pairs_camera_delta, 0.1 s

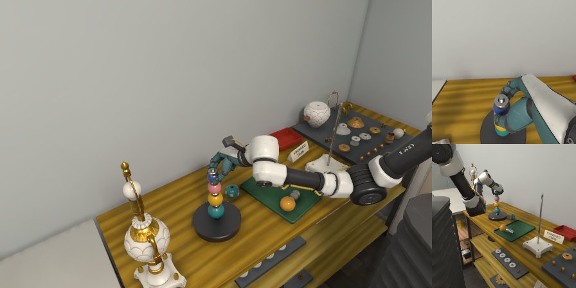R -6 104 937, -52 77 37, -24 -55 80, 32, tips 16 22 124, 24 69 125, 7 70 125, -10 43 56, -22 41 51. Base. Camera 855, -6 -81 -58

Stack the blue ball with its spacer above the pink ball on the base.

position x=+0 y=+0 z=+0 rotation rx=-0.2 ry=-1.9 rz=-1.4 grip=-1 thumb thumb_x=-1 thumb_y=-1 thumb_z=+0 index index_x=+0 index_y=+0 index_z=+0 middle middle_x=+0 middle_y=+1 middle_z=+1 ring ring_x=+0 ring_y=+0 ring_z=+0 little little_x=+0 little_y=+0 little_z=+0 | base forward=+0 left=+0 turn_left=+0.0
